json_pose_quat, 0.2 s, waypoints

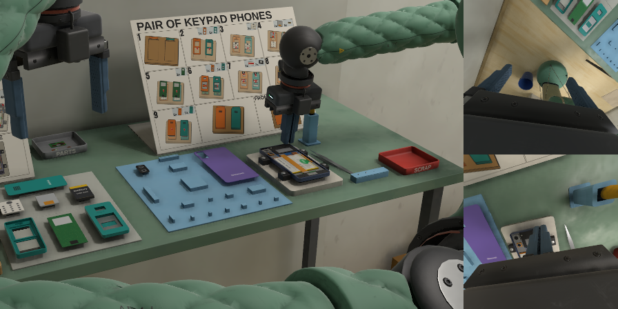R 655 -328 42, 13 -5 -99, -39 -92 0, 2. L 550 327 302, 0 0 -100, 0 -100 0, 110. Camera -111 798 604, 58 -71 -41, -77 -64 3
{"right": {"position": [0.655, -0.328, 0.042], "rotation": [0.014, 0.978, -0.198, 0.067], "gripper": 0.002}, "left": {"position": [0.550, 0.327, 0.302], "rotation": [0.000, -1.000, 0.000, 0.001], "gripper": 0.110}}

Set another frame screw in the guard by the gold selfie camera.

{"right": {"position": [0.655, -0.328, 0.041], "gripper": 0.006}, "left": {"rotation": [0.001, -1.000, 0.000, 0.000]}}
